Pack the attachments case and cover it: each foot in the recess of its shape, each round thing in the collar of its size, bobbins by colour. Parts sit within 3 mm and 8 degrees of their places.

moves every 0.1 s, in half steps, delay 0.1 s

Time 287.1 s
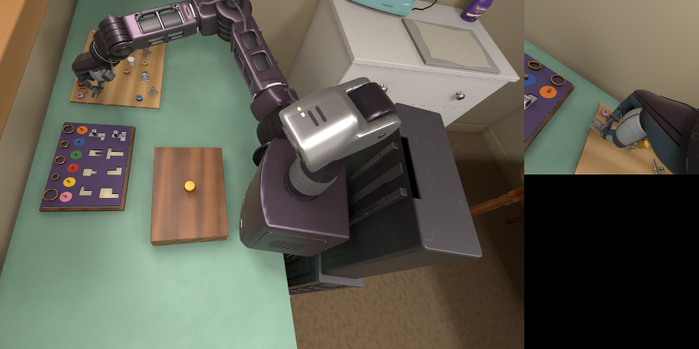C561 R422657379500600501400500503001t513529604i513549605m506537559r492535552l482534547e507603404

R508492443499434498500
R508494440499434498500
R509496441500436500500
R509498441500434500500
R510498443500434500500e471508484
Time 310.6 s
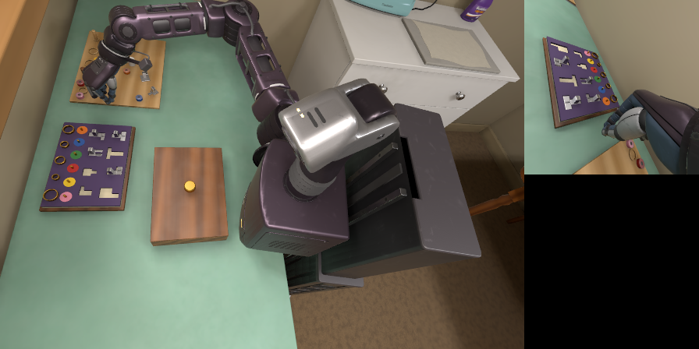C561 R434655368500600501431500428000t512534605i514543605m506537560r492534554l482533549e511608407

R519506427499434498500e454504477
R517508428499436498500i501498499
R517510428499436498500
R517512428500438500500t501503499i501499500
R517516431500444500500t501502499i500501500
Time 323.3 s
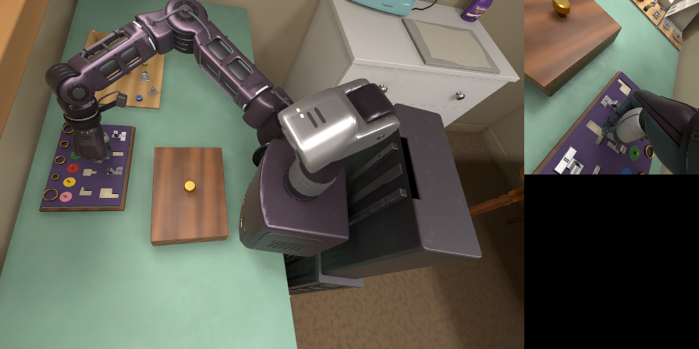C561 R440663335500594535511535407000t512532604i515543605m505537561r491534554l482533549e483601385

Ri498513500l500500501
Ri499506499
R502494499t500499500i499502499
R504478505500502500500t501501500
R506464515500510500500
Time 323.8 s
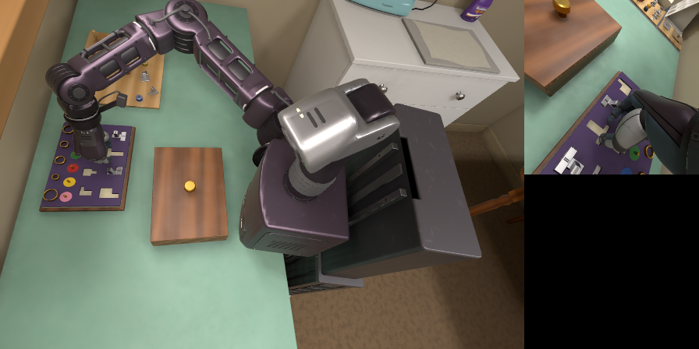C561 R440663335500594535511535407012t512522604i513556606m505537563r491534555l482533550e483601385

R509468536497530502500
R510478552494548505500
R514488559492560506500e564496557
R514492557493564507500e566496553
R513494555493564507500e564500547
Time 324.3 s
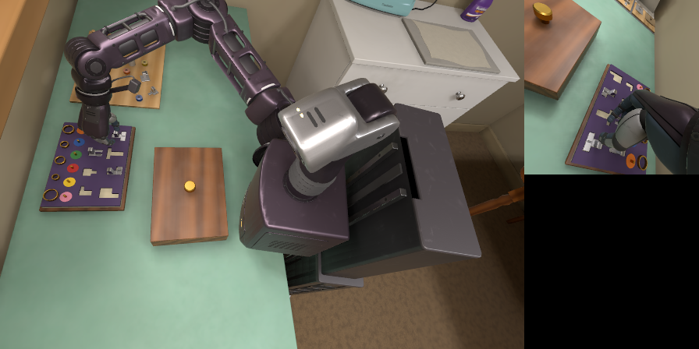C561 R443657346508595529477530408011t512523604i513556606m505537563r491534555l482533550e492600394

R512496553494564509500t500501500e565506545
R513496555495564511500e568508542
R513498555495566511500e567510538
R513498555498564511500
R513500555498564511500
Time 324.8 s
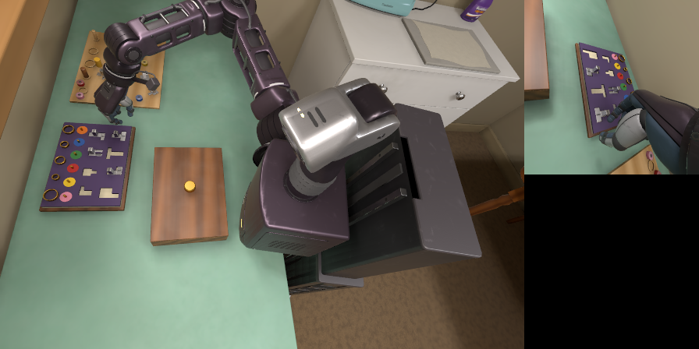C561 R446656360513597518429522433010t513524604i513556606m505537563r491534555l482533550e509601404

R514500554501564512500
R514502554501566512500
R513502552503566510500
R512504553504566509500
R512504553505564511500
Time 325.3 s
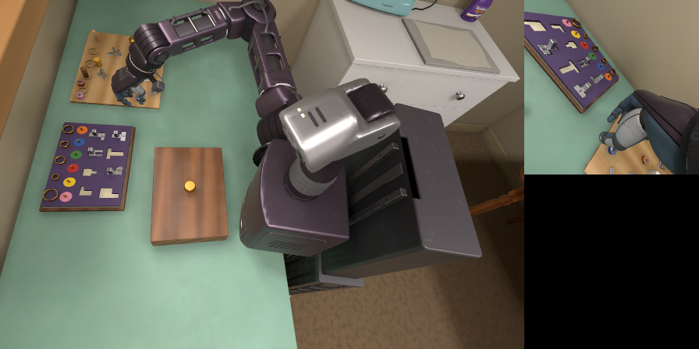C561 R449657374512599511403514483010t513524604i513556606m505537563r491534555l482533550e522605410

R513504552507564510500
R513506552509566509500e512504503
R513510552507566507500e506498501
R512512551509564506500
R511516549509562506500e490488497
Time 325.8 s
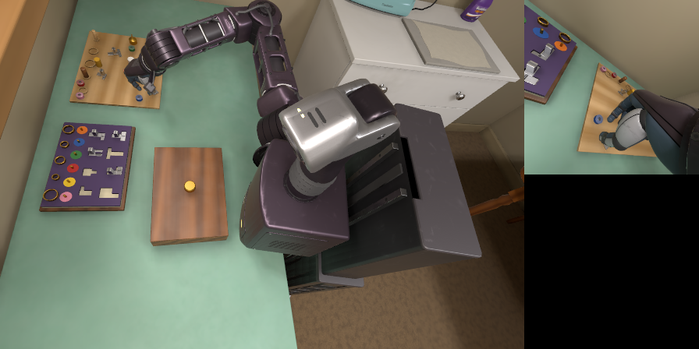C561 R452659388510599510408506538010t512524604i513556606m505537563r491534555l482533550e526608412

R510522547511556505500e483472493
R509526543510544503500e484468492
R507528527506526501500e488480494
R504526509e494502499
R501520502
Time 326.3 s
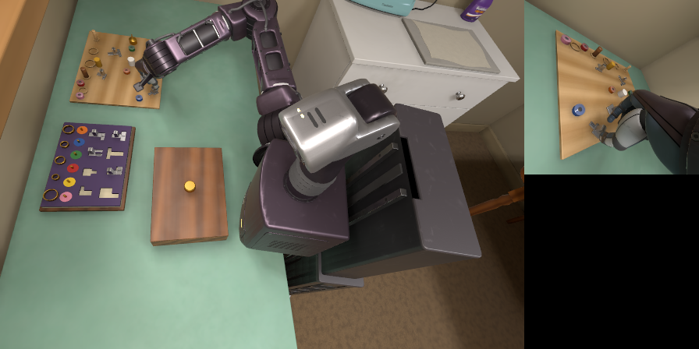C561 R454665398512599512428500569010t512524604i513556606m505537563r491534555l482533550e523603410

R502514499
hold
R500502497
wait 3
Rt500504500i500496500
R499500498
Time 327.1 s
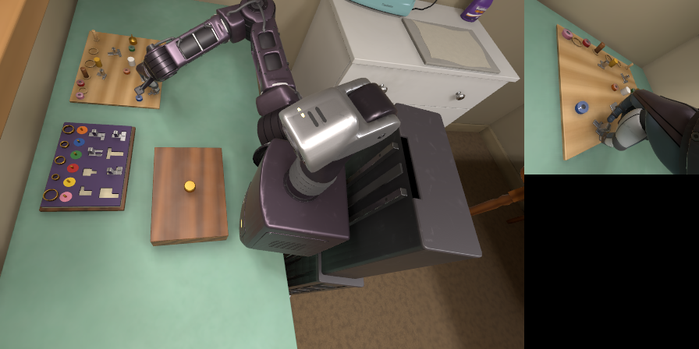C561 R454667398512599512428500569010t513524604i513556606m505537563r491534555l482533550e522604410

Rt500504500i500496500
Rt500504500i501495500
R502500499t500504500
Rt500504500i501495500
Rt500501499i500498499
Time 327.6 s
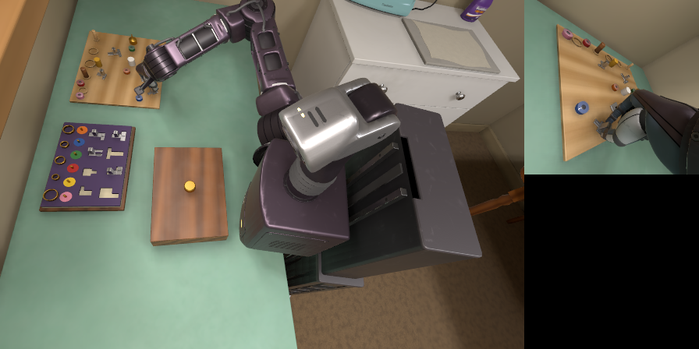C561 R454668398512599512428500569001t513530605i514550606m505537563r491534555l482533550e522604410

R500498497t500502499i500496498m500500498r500500499l500500499
R500488497r500500498
R498474494502498499500t500504499i500496499m500500497l500500498
R494464477501486502500r500500498
R488460457500470500500
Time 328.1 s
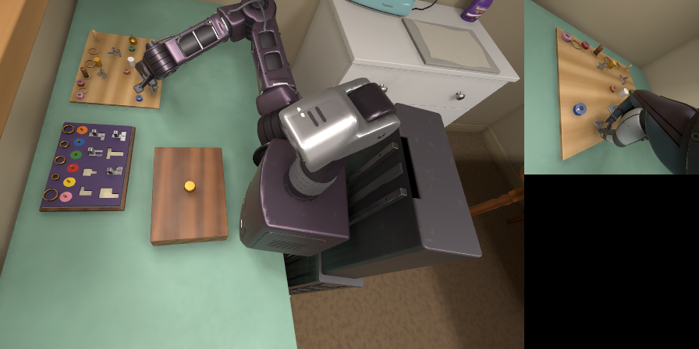C561 R454665397512598513427500568001t512529604i513549605m505537560r491534554l482533548e523604410

R483464443500452500500
R481472437500442500500
R482480434500436500500e505514504
R481484432500434500500e504516505
R479488431500434500500e498516504
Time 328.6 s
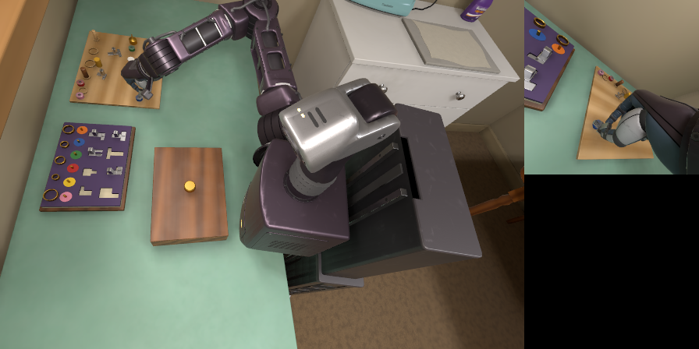C561 R450657383505598517404500529001t512529604i513549606m505537560r492534553l482533548e523603410

R479490431498434501500e492506499
R481492430498434501500e488502497
R479492431498434501500
R479494431499434498500
R479496431499434498500
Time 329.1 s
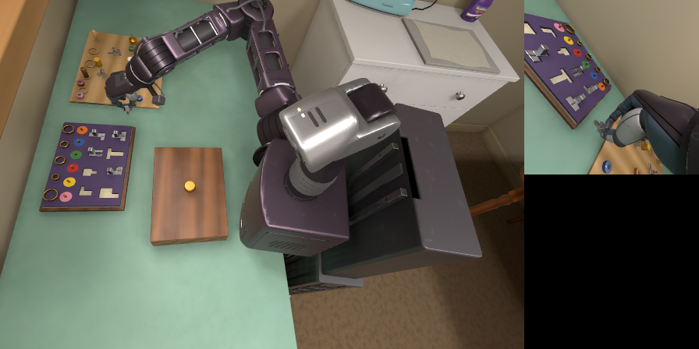C561 R444655366495598517404500473001t512529604i513549606m505537560r492534553l482533548e520604409

R479498431500434500500
R479500431498436501500
R479502431498434501500e454486477
R479502431498434501500
R479502434500436500500
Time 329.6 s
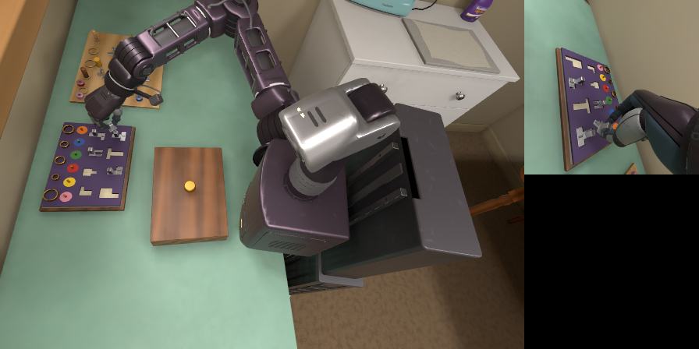C561 R439655349487598512433500425001t512529604i513549606m505537560r492534553l482533548e510600405

R478504432500434500500
R478508432500434500500
R481510432498434501500
R482512434498438501500
R483516439498444501500
